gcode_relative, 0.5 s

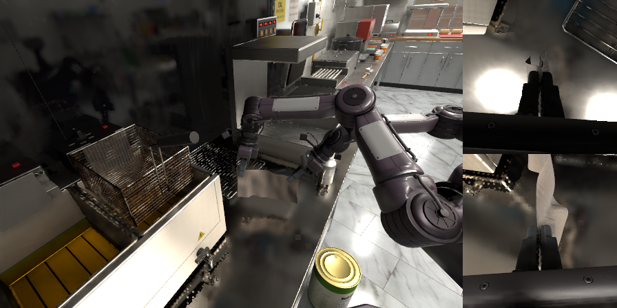R 446 327 164, 8 69 -72, 90 -36 -24, 3. L 518 500 172, -16 25 -96, 90 -36 -24, 3. Camera -156 626 720, 83 -11 -55, -18 -98 -7

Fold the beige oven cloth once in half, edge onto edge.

T1 G91 G1 X2.0 Y-0.9 Z-4.9 A0.2 B0.8 C0.0 S5.1
T2 G91 G1 X2.1 Y-1.3 Z-5.1 A0.6 B0.8 C0.0 S0.1
